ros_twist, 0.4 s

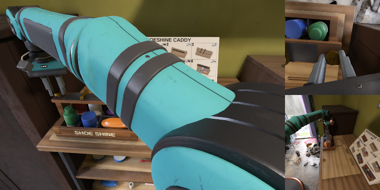R 393 824 966, 0 0 -100, -57 82 0, 27. Camera 98 366 1245, 77 32 -55, 38 -92 -1

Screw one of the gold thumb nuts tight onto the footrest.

twist: {linear: {x: -0.002, y: 0.000, z: 0.002}, angular: {x: 0.00, y: 0.00, z: -0.48}}
gripper: {position: 0.001}
